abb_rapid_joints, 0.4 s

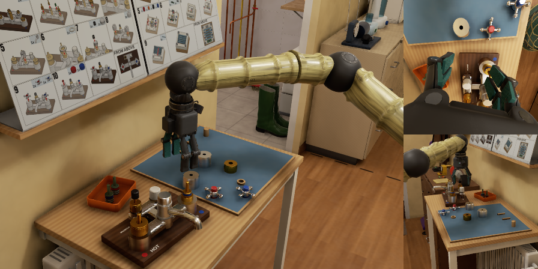R joints 120 35 68 78 114 91 -11, 863 -226 155, 1 1 -100, -75 66 -1, 77. Torso joints 461. Base. Camera 577 797 781, 19 -87 -46, -97 -23 3
MoveAbsJ [119.7,35.4,68.3,77.7,113.7,91.1,-10.9], vmax, fine, tool0;
g_MoveTo 76.5;
Set_torso [460.6];
Set_base [0.0,0.0,0.0];

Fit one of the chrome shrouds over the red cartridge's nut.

MoveAbsJ [116.7,42.4,70.3,81.3,109.0,91.5,-54.9], vmax, fine, tool0;
g_MoveTo 75.9;
Set_base [-0.1,0.0,0.0];
